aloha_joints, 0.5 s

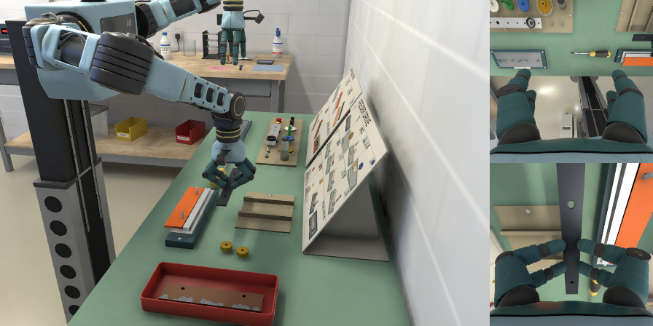R joints 92 38 -117 105 -97 64 68, 439 -142 86, 2 0 -100, -100 -1 -2, 13, tips 19 -14 109, 19 15 109, -19 15 109, -19 -14 109. L joints 113 59 -90 121 -69 100 -26, 381 199 355, 0 0 -100, 0 -100 0, 112, tips 19 66 131, 19 -66 131, -19 -66 131, -19 66 131. Torso joints 838. Base. Camera 638 -1050 577, -16 90 -41, 98 18 0
[1.975, 1.023, -1.575, 2.108, -1.211, 1.750, -0.452, 1.00, 0.019, 0.066, 0.131, 0.019, -0.066, 0.131, -0.019, -0.066, 0.131, -0.019, 0.066, 0.131, 1.598, 0.663, -2.039, 1.827, -1.690, 1.121, 1.184, 0.12, 0.019, -0.014, 0.109, 0.019, 0.015, 0.109, -0.019, 0.015, 0.109, -0.019, -0.014, 0.109, 0.838, 0.000, 0.000, 0.000]

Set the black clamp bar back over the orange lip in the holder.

[1.973, 1.021, -1.578, 2.105, -1.215, 1.749, -0.455, 1.00, 0.019, 0.066, 0.131, 0.019, -0.066, 0.131, -0.019, -0.066, 0.131, -0.019, 0.066, 0.131, 1.618, 0.871, -2.169, 2.197, -1.903, 1.102, 1.394, 0.00, 0.019, -0.008, 0.106, 0.019, 0.006, 0.103, -0.019, 0.006, 0.103, -0.019, -0.005, 0.103, 0.839, 0.000, 0.000, 0.000]
